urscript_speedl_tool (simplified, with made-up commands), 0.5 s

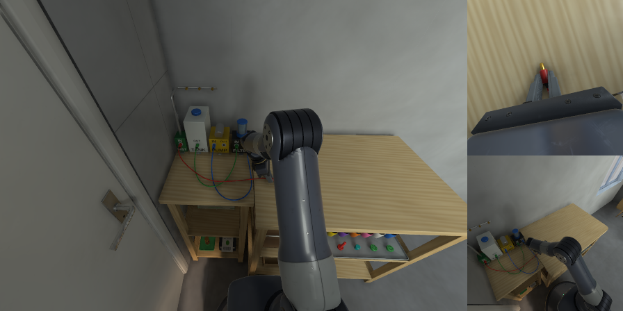R 166 643 521, 44 90 -7, -14 -1 -99, 14. Base. Camera 658, 0 69 72, 100 0 0

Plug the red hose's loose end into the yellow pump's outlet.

speedl(in_tool([0.032, -0.009, -0.103, 0.17, -0.01, -0.36]), a=5)
rq_move(255)
set_base([0.000, 0.000, 0.000])
